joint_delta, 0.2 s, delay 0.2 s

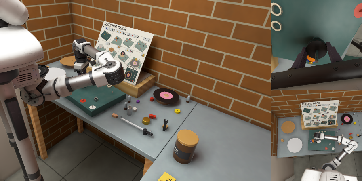R joints 43 106 -76 130 -69 90 143, 553 151 109, 0 0 -100, -81 -58 0, 53. Torso joints 623. Base. Camera 30 -835 719, 61 60 -52, 73 -68 8

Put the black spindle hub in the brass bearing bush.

R498497484506487494503490 B500500500
